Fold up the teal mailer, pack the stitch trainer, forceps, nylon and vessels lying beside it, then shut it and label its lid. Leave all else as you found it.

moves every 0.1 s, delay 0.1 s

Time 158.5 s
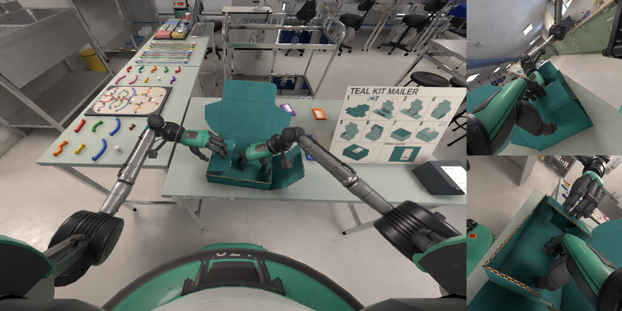C554 R521635337498600494401499515059t515511624i521585626m504585625r488586622l473588609e593584270 L484616339550586493415550514066t515493624i521413625m504412625r487412621l472411609e425592269 E500550

L495504502
Rt500496501 L493503502m500504501
Rm498509503 L494503502m500506501
Rt500495501 L496503502m500508500
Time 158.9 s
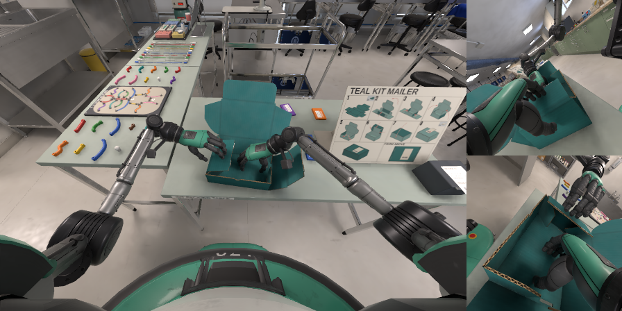C554 R521635337498600494401499515059t515511624i521585626m504585625r488586622l473588609e593584270 L483617339550586493415550514067t515493624i521413625m504409626r487412621l472411609e425591269 E500550

Rt500494500m499510502 Lm500509500
Rm499510502 Lm500510499
Rt500493499 Lm500510499
Rm499511502 Lm500511499
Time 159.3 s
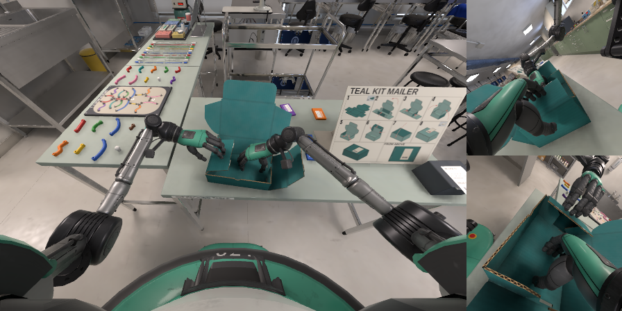C554 R521635337498600494401499515059t515511625i521585626m504585625r488586622l473588609e593584270 L482617339550586493415551514067t515493624i521413625m504409626r487412621l472411609e425591269 E500550

Lm501510499
Rt500496500 Lm501510499
Rt500498500 Lm501510499
Rm499508502l500499500 Lm500509500
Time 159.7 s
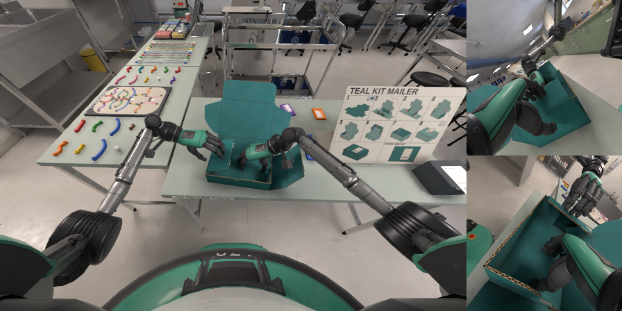C554 R521635337497600495401498515064t515506624i521585626m504585625r488586622l473588609e593584270 L482616339550586493415550514065t515493624i521413625m504413625r487412621l472411609e424591270 E500550

R501500500t500507500i500494500m500496501r500494500l500493500
R501485500t500513500i500489500m500489500r500488500l500488500
R501468500i500489500r500488500l500488500
R501455500t500512500m500488499r500490500l500495500
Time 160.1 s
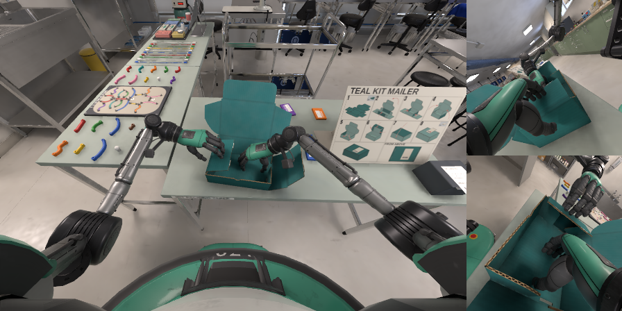C554 R521633336498600494401499515055t515511624i521580626m504582626r488581622l473581609e593584270 L482616339550586492415551514065t515493624i521413625m505413625r487412621l472411609e424591269 E500550

R505454504498500499500t500504500i500494500m500494500l500496500
R511457512496500498500t500502500m500496500
R521464522494500498500t500503500 L499504501
R529472531492500498500t500508499i500496499m500497499
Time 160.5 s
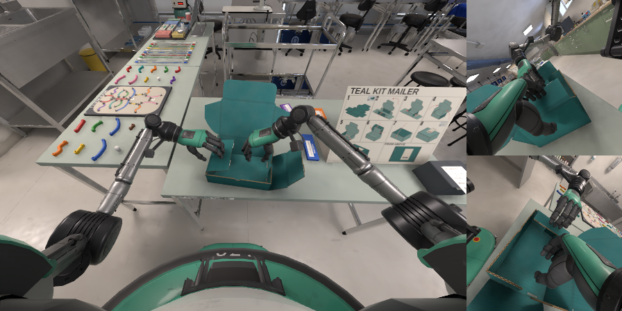C554 R524615338500600491401501515035t515521624i521571626m504571626r488571622l473574609e596579274 L482616339550586493415551514065t515493624i521413625m504414625r487412621l472411609e424591269 E500550

R533484532491500497500t501521495i500489497m500494498 Lm499507500
R531497528492500497500t500502500i500499500m500499500
R523511517495500498500t500495501i500504501m500502501
R512522505
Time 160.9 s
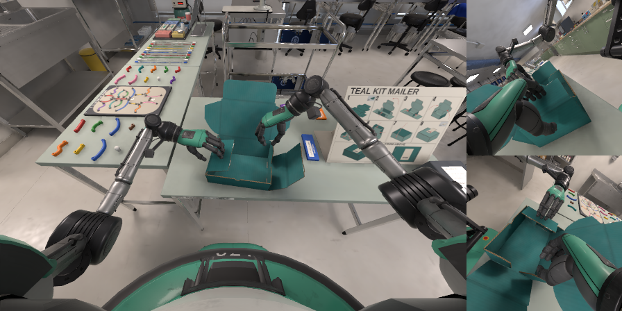C554 R536607349503598480401507515015t516535622i521563624m504566624r488571622l473573609e593572284 L482616339550586492415551514065t515493624i521413625m504414625r487412621l472411609e424591269 E500550

R504525497
R501523495 Lm500506500
R501520496
R502518496 Lm500506500
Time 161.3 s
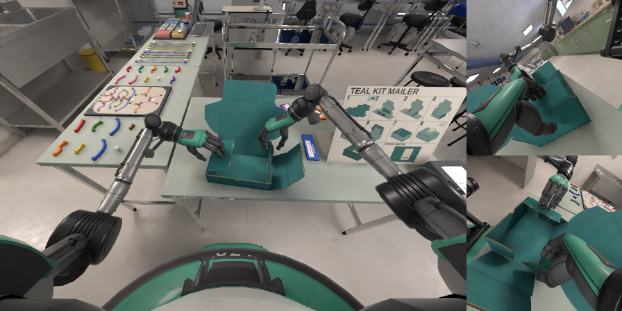C554 R539616350504598478401507515031t515524624i521570625m504570626r488571622l473573609e593573283 L482616339550586493415551514065t515493624i521413625m504414625r487412621l472411609e424591269 E500550

R501514497
hold
hold
Lm499505500
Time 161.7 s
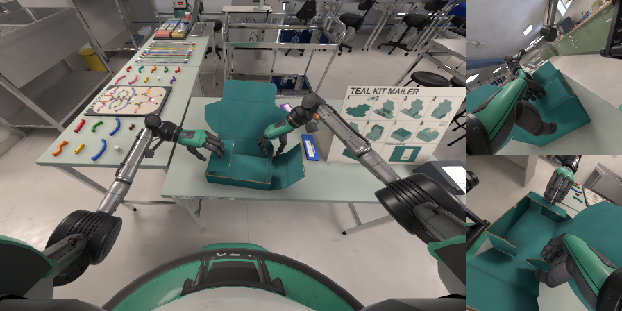C554 R540621348504598478401507515031t515524624i521570625m504570626r488571622l473573609e593575281 L482616339550586493415551514065t515493624i521413625m504414625r487412621l472411609e424591269 E500550

R500500500499500500500i500499500m500499500r500499500
Rt500504500i500495500m500494500r500495500l500495500
hold
Rt500504500i500494500m500494500r500495500l500495500
Rt500504500i500494500m500494500r500495500l500495500
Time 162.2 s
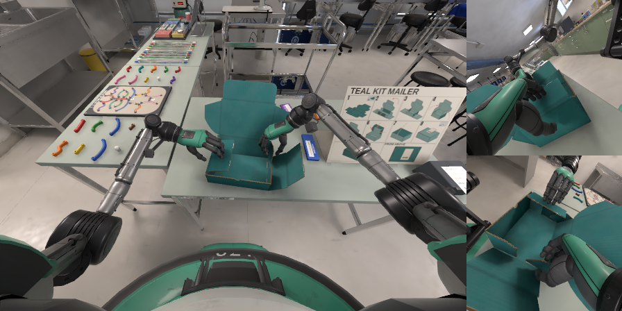C554 R540621348504597478401508515024t515527624i521566626m504565626r488567622l473569609e593575281 L482616339550586492415551514065t515493624i521413625m504414625r487412621l472411609e425591269 E500550

Ri500494500m500494500r500495500l500495500
Rt500504500i500494500m500494500r500495500l500495500 Lm500505500
Rt500504500i500494499m500494499r500495500l500495500
Rt500504500i500494499m500494499r500495500l500495500
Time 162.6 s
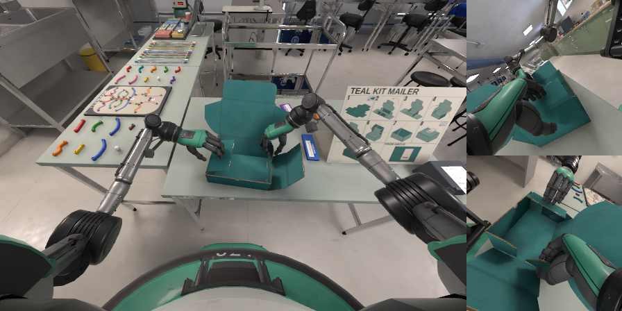C554 R540621348504597478401508515013t515530624i521559626m504558626r488561622l473564609e593575281 L482616339550586492415551514065t515493624i521413625m504414625r487412621l472411609e425591269 E500550

Rt500504500i500495500m500494500r500495500l500495500 Lm500504500
Rt499504500i500496500r500495500l500495500
Rt499504500i500496500m500499500r500495500l500495500
Rt501508497i500497498m500498498r500493500l500492500
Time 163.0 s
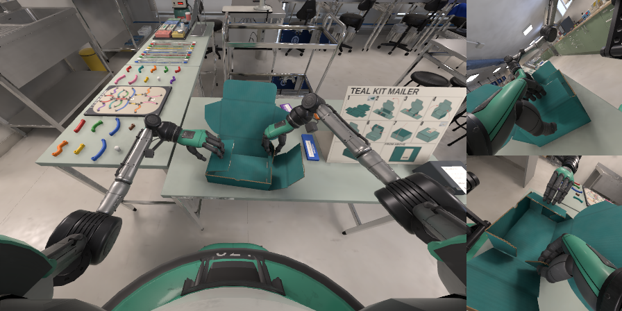C554 R540621348504597478401508515003t515534624i521553625m504552626r488555622l473558609e593575281 L482617339550586493415551514065t515493624i521413625m504413625r487412621l472411609e425591269 E500550

Rt503522491i499490495m501494496r500496498
R501501501t505534482i499485491m501489494r501493497
Rt504534482i499483491m501489494r501493497
Ri499481491r501495498l500498499
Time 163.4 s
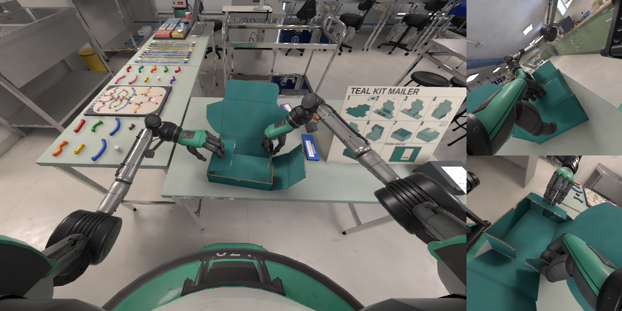C554 R540621348504597478401508515000t516539623i520551624m504552625r487551621l473550609e593575281 L482617339550586492415550514065t515493624i521413625m504413625r487412621l472411609e425591269 E500550

hold
Ri499480490r501496498
Lm500504501
R500500497504500499500
R498501492510500498500
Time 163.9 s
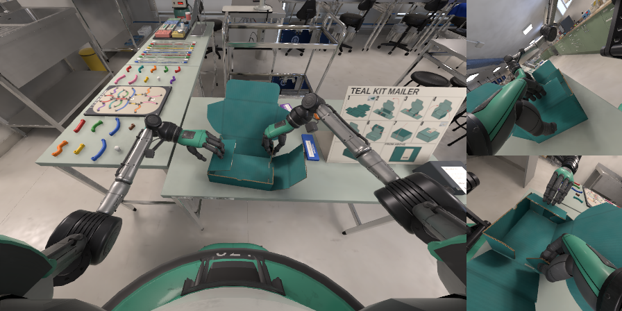C554 R540621348504597478401507515000t516539623i520551625m504551624r488550621l472549609e592575281 L482617339550586493415550514065t515493624i521413625m504414625r487412621l472411609e425591269 E500550

R497502487516500498500 Lm500503500
R497503485518499497500
R497504484519499497500
R497505486519499497500 Lm500502499
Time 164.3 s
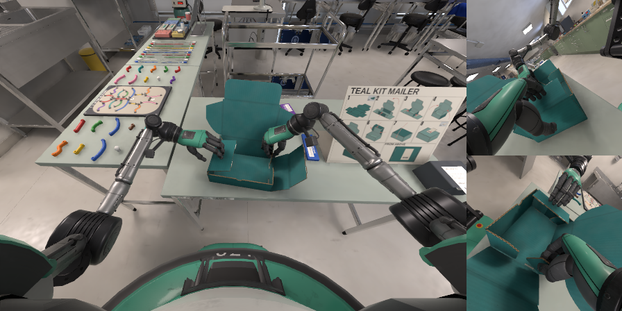C554 R539622344507600496402508516000t516539623i520551625m504550624r488549621l473549609e599577272 L482617339550587492415550514064t515493624i521413625m504415626r487412621l472411609e424591269 E500550

R497506487518499498500 Lm500501499
R498506488517498498500
R498506490513498498500t502532483r500499500 Lm500501500
R498507494507499499500
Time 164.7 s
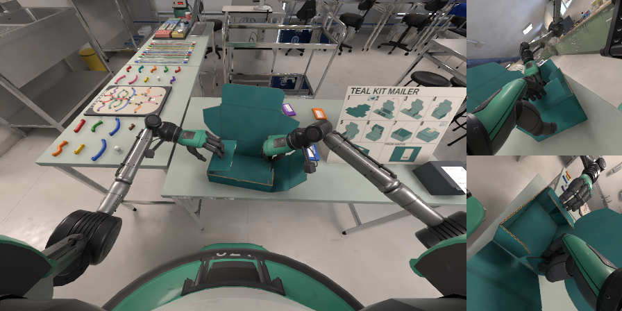C554 R538625340510597522402507516000t516539623i520551625m504550624r488548621l473549609e606577261 L482617339550587492415550514064t515493624i521413625m504415625r487412621l472411609e424591269 E500550

R499506497503500499500
R500504499 Lm500500501
Lm501499501
hold
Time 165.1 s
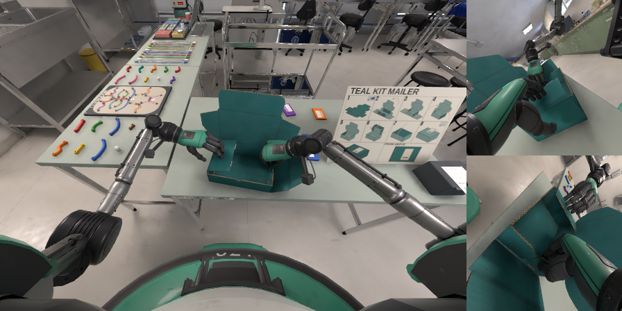C554 R538626339512595529402507516000t516539623i520552625m504549624r488548621l473549609e608578258 L482617339550587492415550514064t515493624i521413625m504415625r487412621l472411609e425591269 E500550

hold
R501504500 Lm500499500
R501506500
R501507501
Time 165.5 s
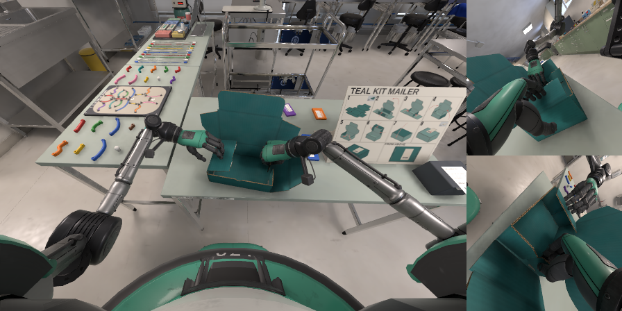C554 R538627339512595529402507516000t516539623i520552625m504549624r488548621l473549609e608578257 L482617339550587492415550514065t515493624i521413625m504413626r487412621l472411609e425591269 E500550

R501506501i499479489m501492496
R501508501
Rt501531483m501493497r500497499
R502509500
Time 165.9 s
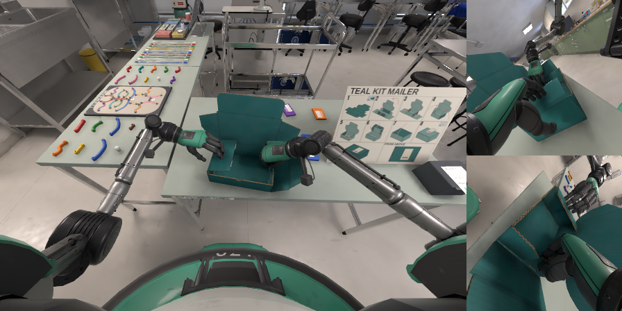C554 R537627339511595530402507516000t517539623i521551625m504549624r488547621l473549609e608578258 L482617339550587493415550514065t515493624i521413625m504413625r487412621l472411609e425591269 E500550

hold
R502510500
hold
Rt504533482i499482491m501493496r501497499
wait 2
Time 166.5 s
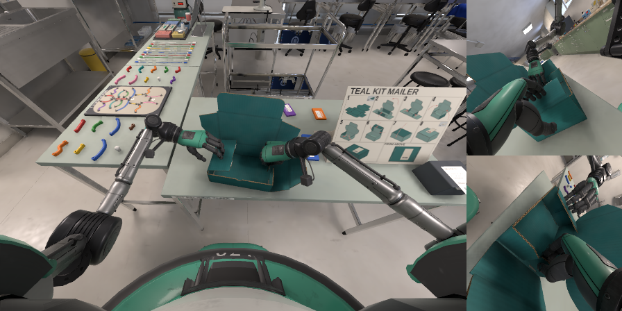C554 R537627339511595530402506516000t517539623i520552625m504549624r488546621l473549609e608578258 L482617339550587492415550514065t515493624i521413625m504413625r487412621l472411609e425591269 E500550

hold
hold
L506501501500501501500
L512503501500502502500
L515505501500502506500
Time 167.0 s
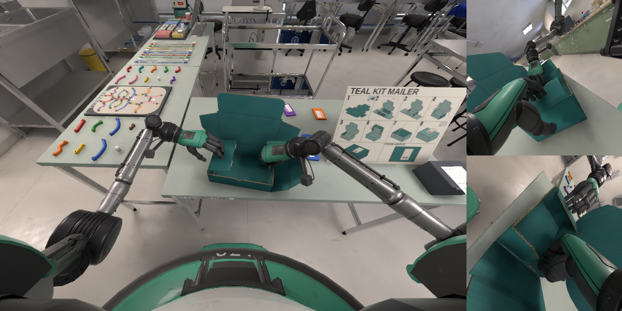C554 R537627339511595530401507516000t517540623i519552625m505549624r488546621l473549609e608578258 L482617339549587492415550514065t515493624i521413625m504413625r487412621l472411609e425591269 E500550

L513506501501502510500
L511507500502501514500
L508509500503500517500
L506509501504500518500
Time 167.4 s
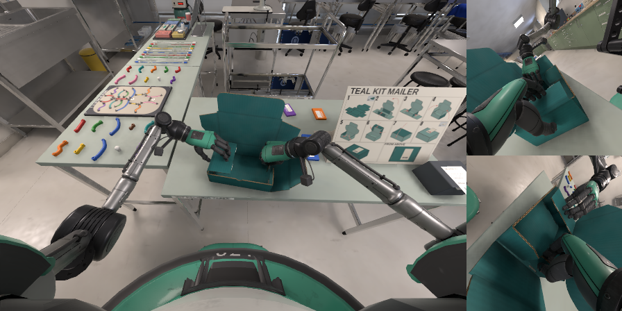C554 R537627339511595530401507516000t517540623i519552625m505549624r488546621l473549609e608578258 L487620339538592492409539517065t515493624i521413625m504413625r487412621l472411609e426590271 E500550

L505508501503500517500
L503506501502500511500
hold
L500501501
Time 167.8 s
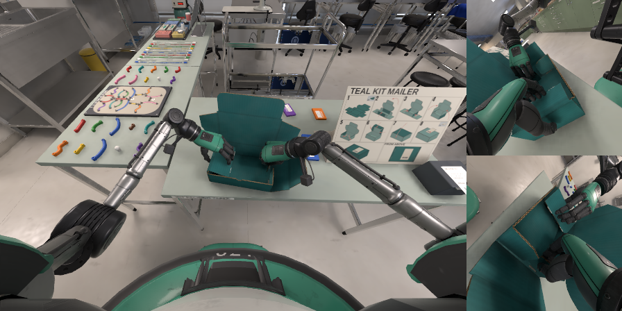C554 R537627339511595530401507516000t517540623i519552625m505549624r488546621l473549609e608578258 L488623339517598497403518518065t515493624i521413625m504413625r487412621l472411609e426589273 E500550

hold
L501501501t500498500i500503500r500503500l500501500
L501502501t500492500i500509500r500509500l500507500
L501504501500500501500t500488500i500512500r500512500l500510500
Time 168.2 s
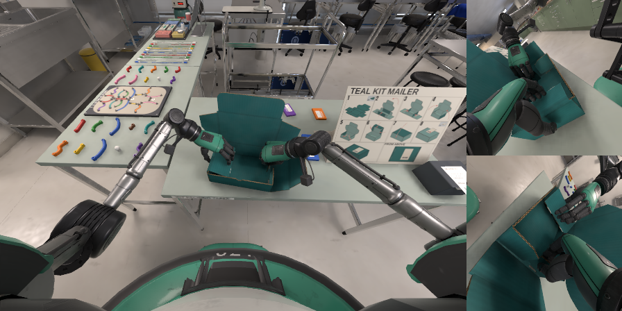C554 R537627339511595530401507516000t517540623i519552625m505549624r488546621l473549609e608578258 L488623339517599497403517518064t515492624i521414625m504413625r487414621l472412610e426589273 E500550

L501506502500500503500t500489500i500499500r500511500l500510499
L502507502500500504500t500494500i500503500m500502500r501500500l500500499
L502509502500500504500r500497500
L501510502500500504500l500496500
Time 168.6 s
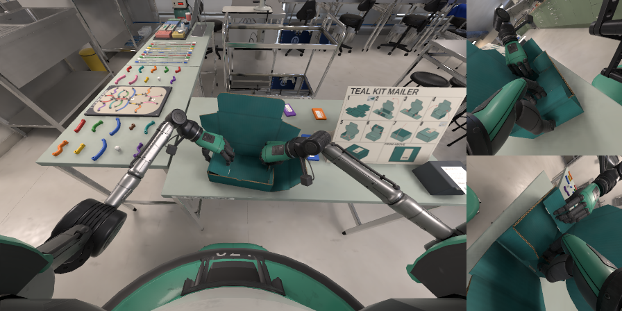C554 R537627339511595530401507516000t517540623i519552625m505549624r488546621l473549609e608578258 L488625339513599497403513518057t515487625i521418626m504414626r488422621l472421609e426589274 E500550

L499511502501500505500t500494499i500504499m500503499r500501500l500501500
L499511502501500505500t500493499i500504500m500504500r500501500l500503500
L499511502501500505500t500493499i499504500m500504500
L499511502500500505500i499504500m500503500r500501500l500503500
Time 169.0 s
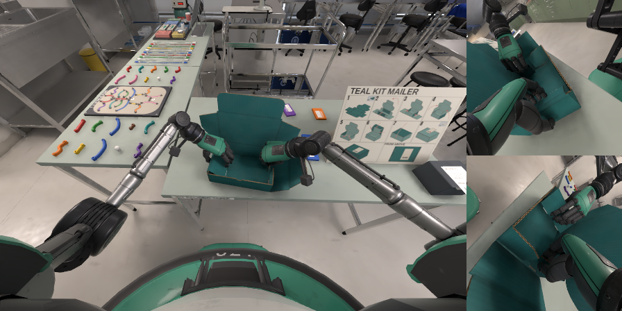C554 R537627339511595530401507516000t517540623i519552625m505549624r488546621l473549609e608578258 L487628340507600499402507518049t515484624i521421625m504418625r488421622l472421609e426589274 E500550

L498511502501500505500t500493500i500505500m500503500l500503500
L499509503501500504500t500493500i500506500m500504500
Rt503532483i500481490 L499506502501500503500t500492499i500506500m500504500r500501500l500503500
Lt500491498i500507499m500505499r500502500l500503500
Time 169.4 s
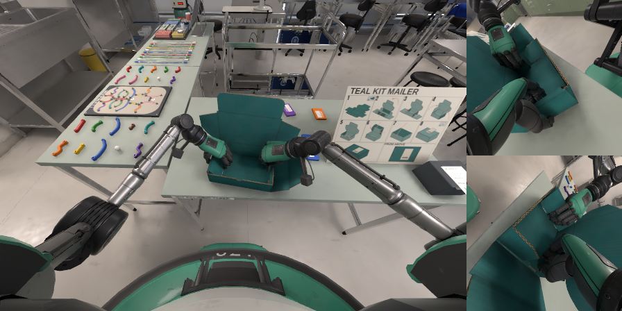C554 R537627339511595530401507516000t517540623i519552625m505549624r488546621l473549609e608578258 L486632340500600500402500518040t515479624i521425625m504422625r488422622l472424609e427589275 E500550

Lt500489498i500507499m500505499l500504500
Ri498482491 Lt501489498i500507499r500502500
Lt501487498i500507499m500503500r500502500l500503500
Lt501486497i500507499m500503500r500502500
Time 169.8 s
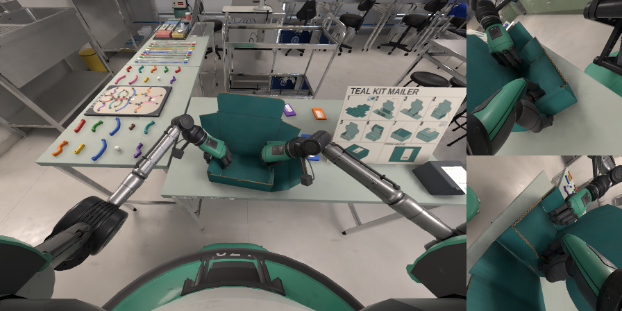C554 R537627339511595530402507516000t517539623i522552625m505549624r488546621l473549609e608578258 L486632340499600500402499518032t515476624i521430625m504427624r488424622l472428609e427589275 E500550

Lt501485497i500507499m500503500r500502500l500502500
Lt501484496r500502500
L503501501t501482495i499507498m500503499r500503500l500503500
L502501501t501480494i499508498m500504499
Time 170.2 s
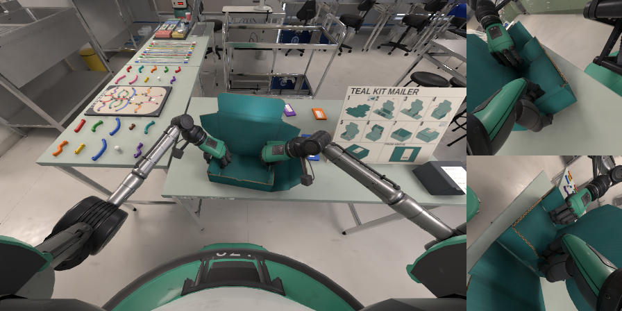C554 R537627339511595530402507516000t517539623i522552625m505549624r488546621l473549609e608578258 L486632340499600500402499518027t515474624i521433625m504430624r488426622l472430609e427589275 E500550

L502501501t501480494r500503499
L501501501t501480494i500507498r500503499
L501500501t501481494i500508498m500502500l500502500
L500500501t501481494i500508498m500503500
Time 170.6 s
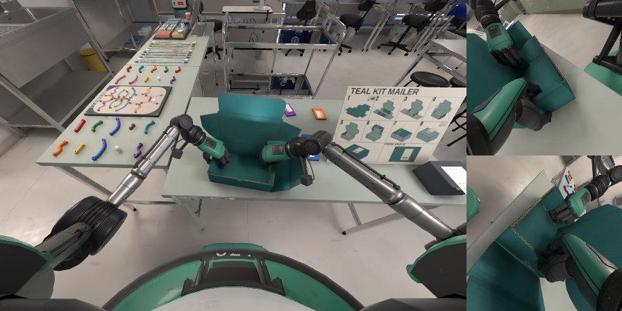C554 R538627339511595530402507516000t518539623i522552625m505549623r488545621l473549609e608578258 L485633341499600500402499518017t516468622i521437624m504434623r488430621l472432609e426588275 E500550

L500499501t501481494i500509498m500503500r500502500l501502500
L500499501t501481493i500509497m500504499l501503500
L501499501t501481493i500511497m500504499l500503500
L500499501t501480493i499513496r500502500l500503500
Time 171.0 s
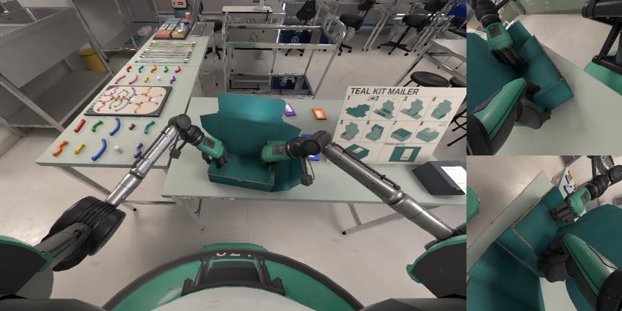C554 R538627339511595530402507516000t518539623i522552625m505549623r488545621l473549609e608578258 L483633341499600500402499518010t516463622i521439624m504437623r488432621l473435609e426588274 E500550

L499499501t502480492i499514495m500504499
Lt502478491i499515494m500505499r500502500l500502500
Lt502478490i499516494m500506498r500502500l500503500
Lt502478490i499517494m500506498r500502500
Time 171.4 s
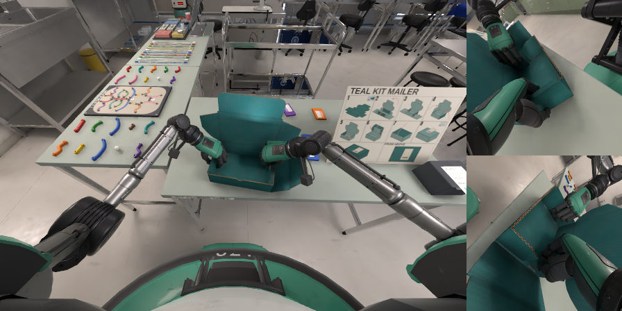C554 R537627339511595530402507516000t517539623i522552625m505549623r488545621l473549609e608578258 L483633341500600500402500518006t516460622i521440624m504439623r488434621l472438609e425588274 E500550

Lt502477489i499518493m500507498r500502500
Lt503475488i500518493r500503500l500502500
Lt503474487i500518492m500507497
Lt503472486i500519492m501507497r500503500
hold
Lt503471486i500520492m501508497r500503499l501502500
Lt501485494i500510496m500504498r500501500l500501500
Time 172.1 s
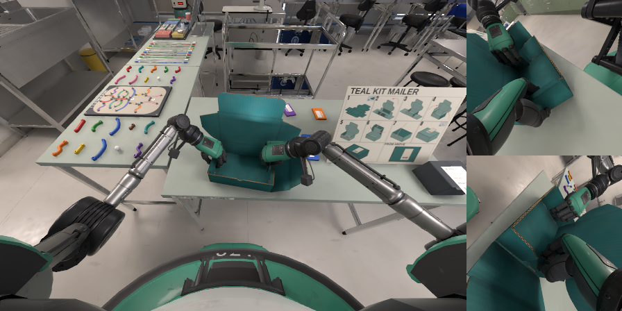C554 R537627339511595530402507516000t518539623i522552625m505549623r488545621l473549609e608578258 L483633341500600500402500519004t515460622i520442624m504441623r488439621l472441609e425588274 E500550

Lt499500500i499500500m499500500r500499500l499500500
Lt499501500i497499500m499499500r500497500l499498500
Li499498500m499498500r500497500
Li499499499r500499500l500498500
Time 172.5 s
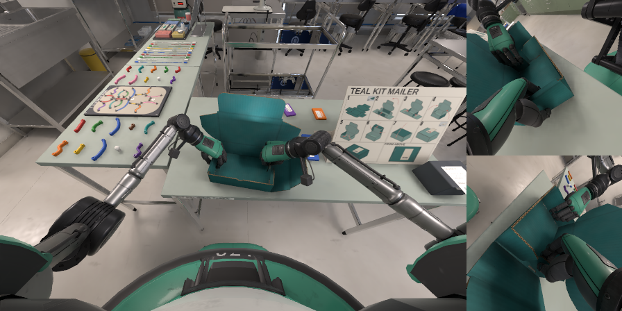C554 R537627339511595530402507516000t517539623i522552625m505549623r488545621l473549609e608578258 L483633341500600500402500519007t516462623i521441625m504440624r488439620l472440609e425588274 E500550

Li499500499r500501500
Lt499499499r500502500
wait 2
Li500501500
Lt499498499
hold
Li499502500
Lt500498499
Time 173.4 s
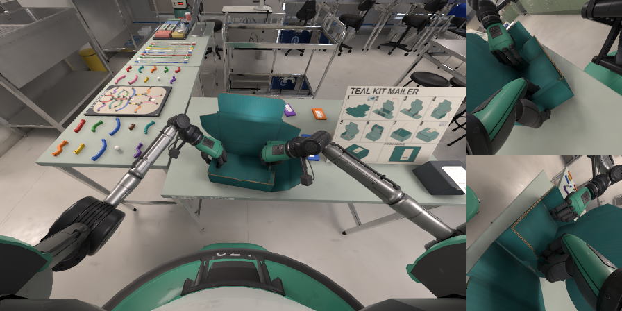C554 R537627339511595530402507516000t517539623i522552625m505549623r488545621l473549609e608578258 L483633341500600500402500518009t515463622i520440625m503439624r488439620l472439609e425588274 E500550

hold
L500500503
L501500506
L502499508i501502499
L502499509
L501500507t500497500m500501500
